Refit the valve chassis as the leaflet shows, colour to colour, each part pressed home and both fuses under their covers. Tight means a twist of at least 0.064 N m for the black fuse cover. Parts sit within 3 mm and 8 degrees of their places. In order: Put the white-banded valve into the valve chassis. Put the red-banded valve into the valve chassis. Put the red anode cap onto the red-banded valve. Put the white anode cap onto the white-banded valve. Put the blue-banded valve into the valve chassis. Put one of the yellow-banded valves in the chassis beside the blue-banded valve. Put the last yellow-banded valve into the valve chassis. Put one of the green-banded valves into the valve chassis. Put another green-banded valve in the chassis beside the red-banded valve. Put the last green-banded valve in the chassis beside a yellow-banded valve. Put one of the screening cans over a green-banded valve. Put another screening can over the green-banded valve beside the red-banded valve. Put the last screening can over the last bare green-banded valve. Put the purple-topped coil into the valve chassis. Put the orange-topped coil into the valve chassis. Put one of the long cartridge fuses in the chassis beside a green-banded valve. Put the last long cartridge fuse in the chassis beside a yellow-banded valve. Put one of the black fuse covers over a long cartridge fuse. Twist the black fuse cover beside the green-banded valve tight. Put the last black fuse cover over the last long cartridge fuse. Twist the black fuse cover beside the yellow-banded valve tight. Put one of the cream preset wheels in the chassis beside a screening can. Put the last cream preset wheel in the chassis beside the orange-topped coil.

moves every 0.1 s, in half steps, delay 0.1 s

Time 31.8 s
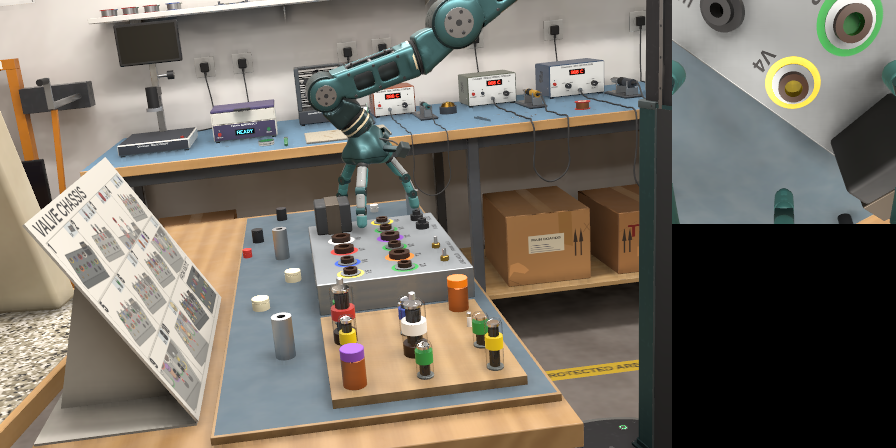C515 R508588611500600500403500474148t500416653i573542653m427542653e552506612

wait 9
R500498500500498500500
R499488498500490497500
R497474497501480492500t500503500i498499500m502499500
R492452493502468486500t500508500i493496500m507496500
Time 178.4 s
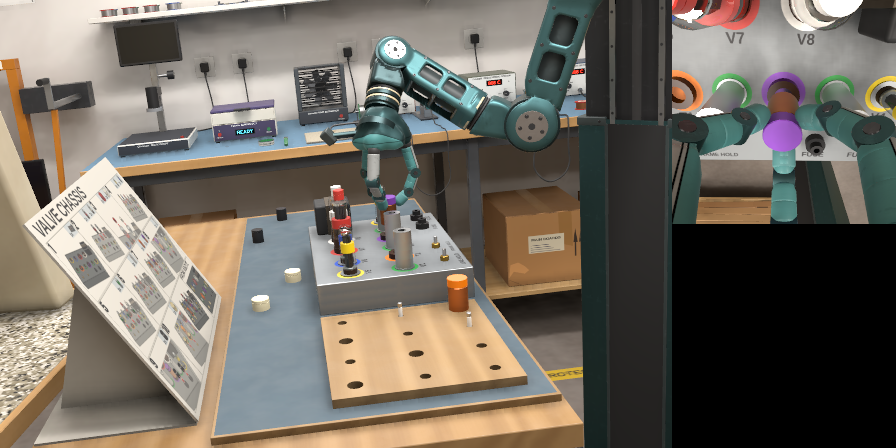C515 R514576578500600500541500591023t500480652i516509652m483510652e578550580

R500518500i483488490m517489490
R500518500i483488490m517489490
R500516500i483488490m517489490
R500514500t500515493i482488489m518488489
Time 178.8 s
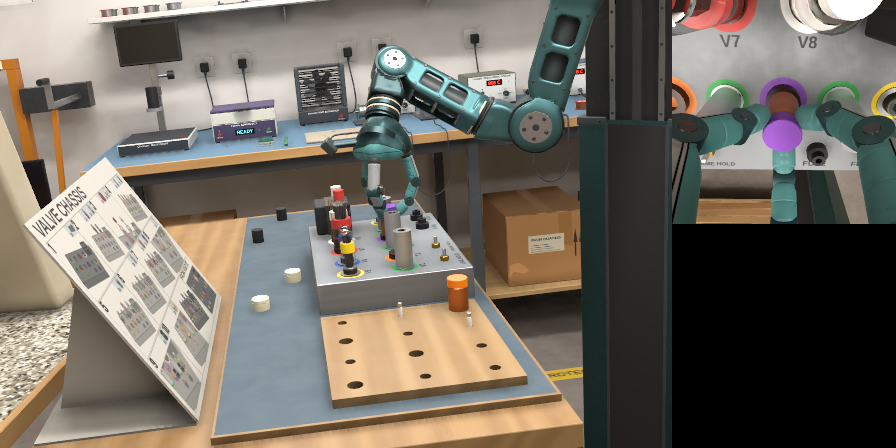C515 R514581578500600500541500591023t500480651i516509652m483510651e580550580

R500518500t500517492i479486487m521487488
R500520500t500519491i477485485m523486486
R500520500t500520490i474485483m524486485
hold
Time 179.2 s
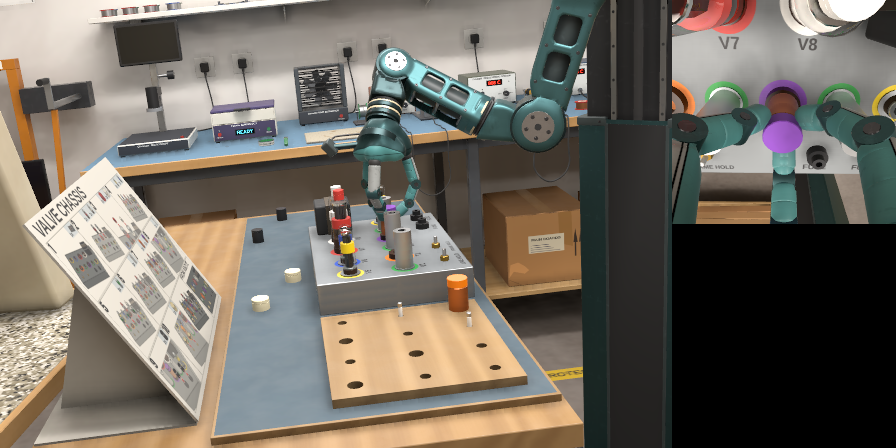C515 R514581578499600500541500591022t500480651i516509652m483510651e580550580

hold
R502508499
R502500499t500515493i480489489m519489490
R502500499t500505498i493496497m507496497
Rt500499500i500500499m499500500
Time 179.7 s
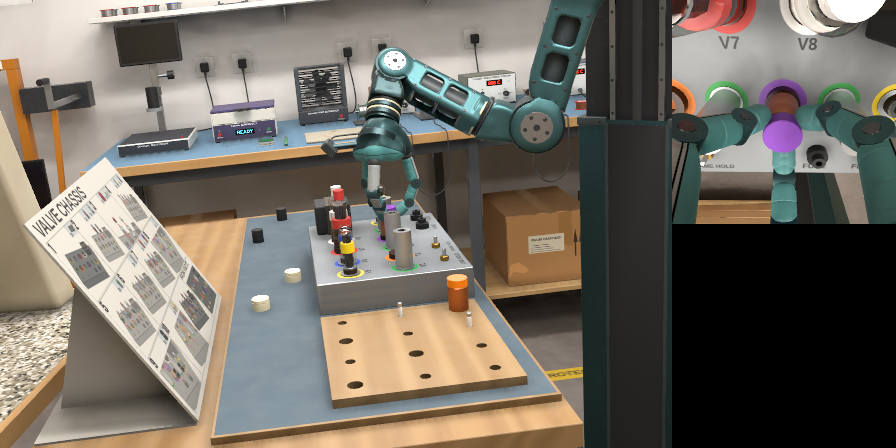C515 R514581578500600500541500591022t500480651i516509652m482510651e580550580

Rt500499500i501500500
Rt500499500i501501500m499501500
Rt500498500i501501500m498501500
Rt500496500i502501500m497502500
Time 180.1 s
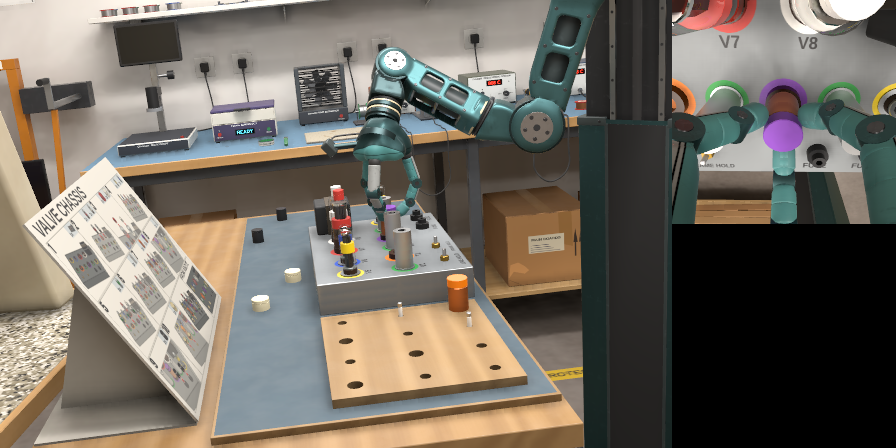C515 R514581578500600500541500591027t500478652i518511652m481511651e580550580

R500500500i502501499
Rt500499500m499501500
Ri503502500
R500496500t500499501i504502501m499501501
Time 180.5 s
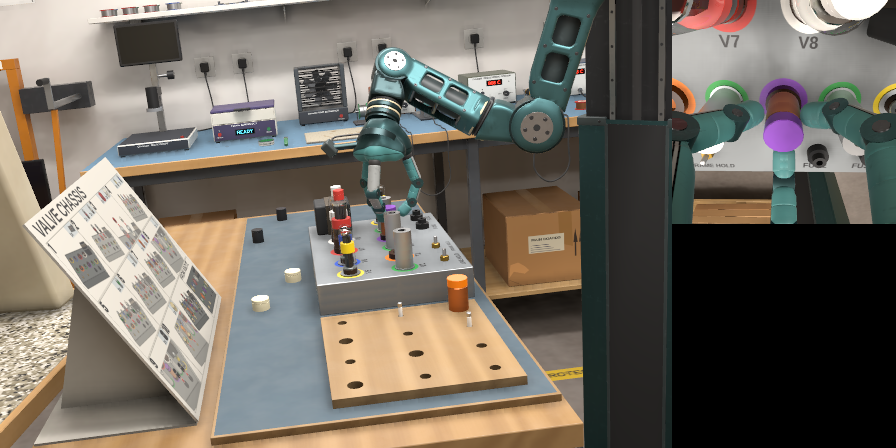C515 R514581578500600500541500591033t500474652i520512651m478513651e580550580

R500480500m498501501
R500464497t500497501i503502501m497502501
R503458485500502500500t500497500
R509460467
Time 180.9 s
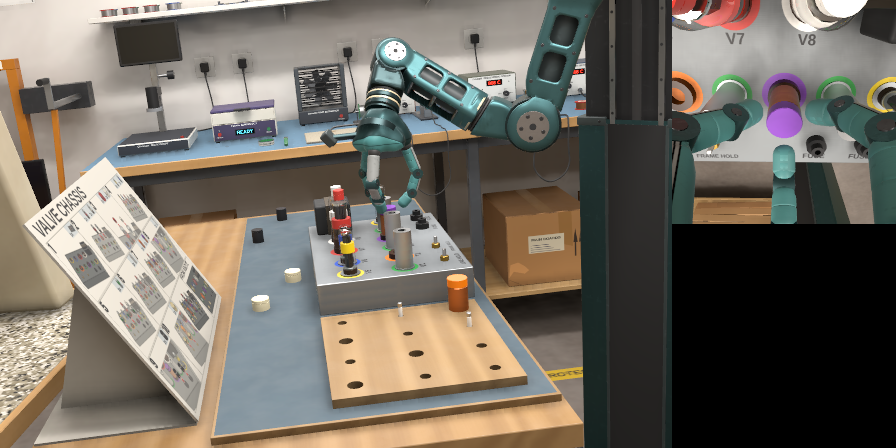C515 R514576577500600500541500591038t500473653i524514653m476514652e579550580

R518466439
R526476415
R532486402
R534492398
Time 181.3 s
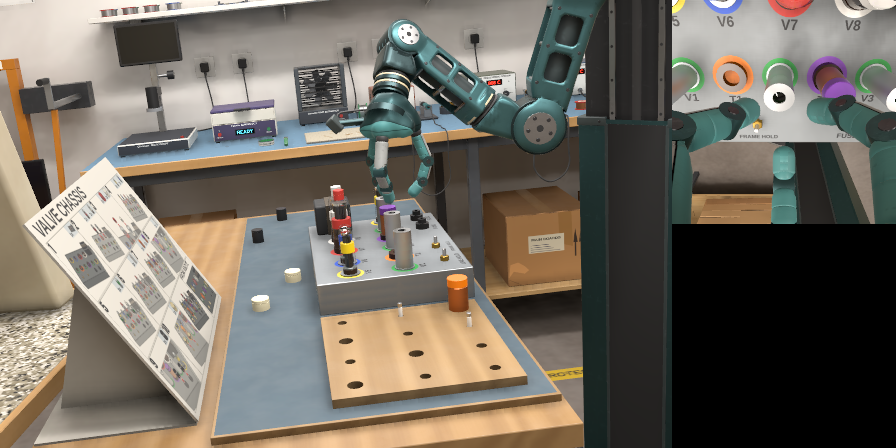C515 R519569562500600501542499591041t500471652i525514653m475514653e579550576

R532496400
R532500400
R532504400
R532510397
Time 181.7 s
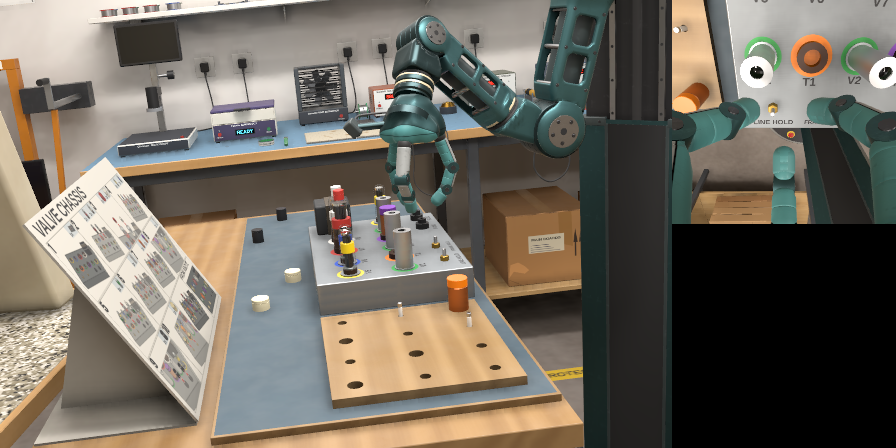C515 R525569543500600501542499591041t500471652i525514653m475514653e583551570

R531520401
R530532407
R524546424
R519556444
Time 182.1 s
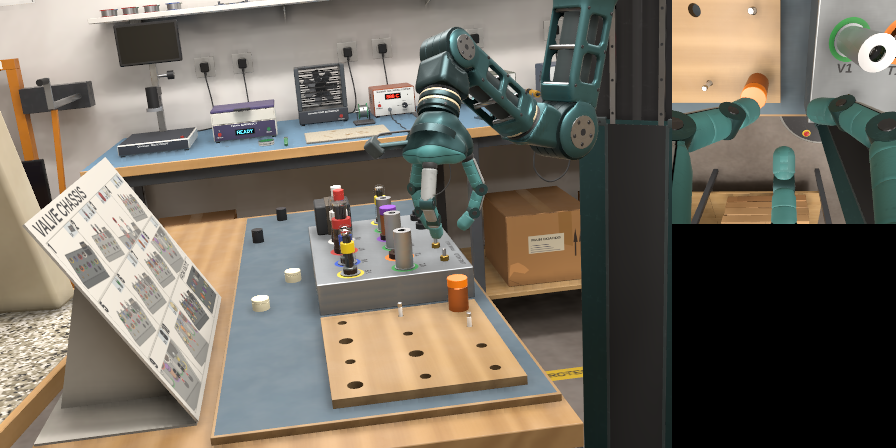C515 R533574519500600501542499591041t500471652i525514653m475514653e587551564

R509554470
R504544489
R500526500
hold
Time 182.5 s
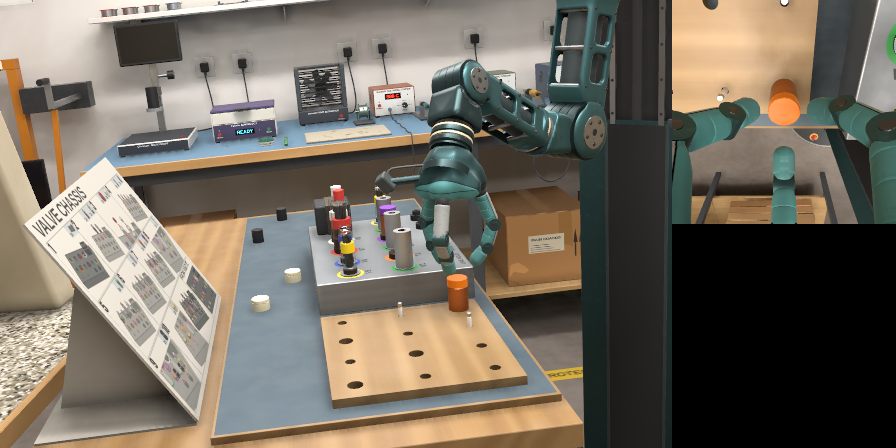C515 R535585513500600501542499591041t500471652i525514653m475514653e590552565

hold
hold
R500516500
R502532499t500503500i497498500m503499500
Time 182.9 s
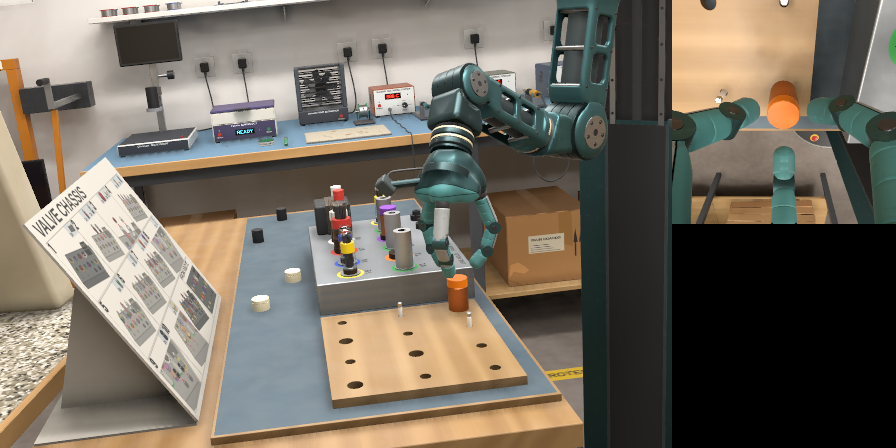C515 R534585513500600500542500591041t500471652i525514653m475514653e591552565

R502534499t500505500i495497500m504497500
R502526499t500505500
R500516500t500505500i495497500m505497500
Rt500505500i495497500m505497500
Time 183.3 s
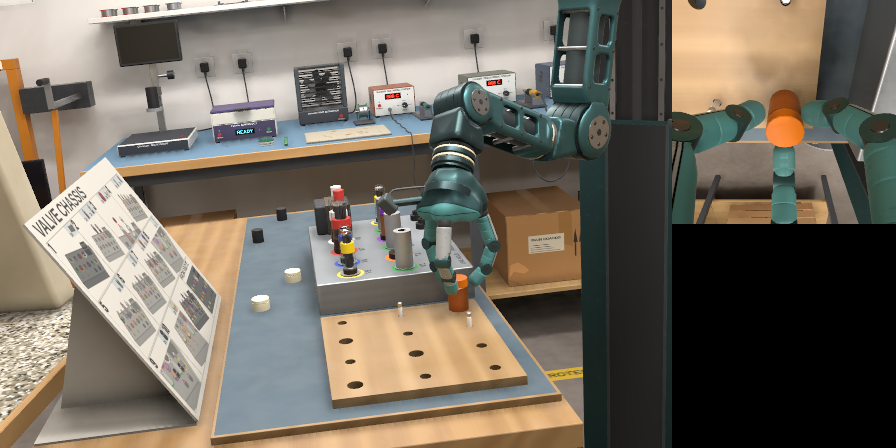C515 R535591513500600500542500591033t500475652i521512653m479512653e593552566

R500500500t500505500i495497500m505497500
Rt500505500i499499500m501500500
Rt500504498i493496496m507496497
Rt500512494i482490490m517490491
R500498500t500519489i474485483m526485483
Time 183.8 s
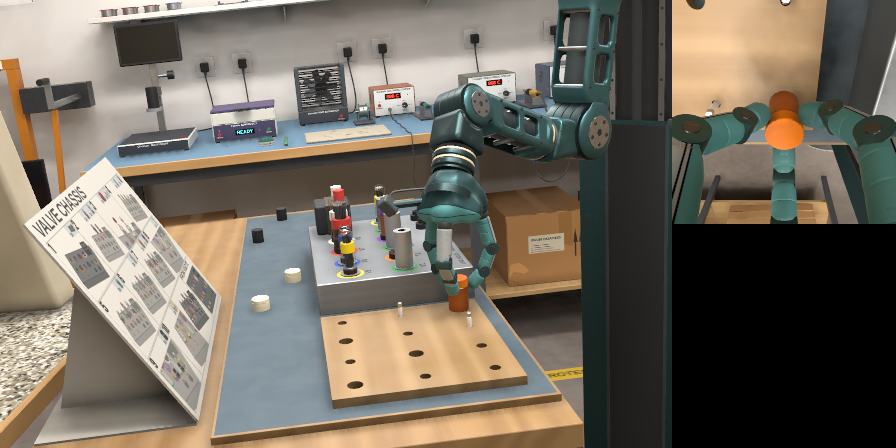C515 R535592513500600500542500591025t500480653i518511653m481511653e593552567

R500484500t500521489i473485482m527485482
R500466500498500501500
R500442503t500519490
R498422504
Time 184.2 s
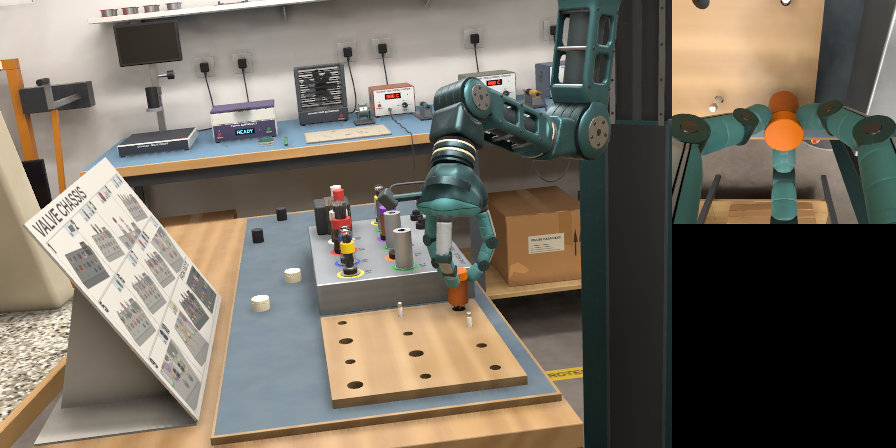C515 R535590513500600500542500591022t500481652i517510652m483510652e592552566

R493410511500498497500
R489406519
R484416534500498500500
R476432547
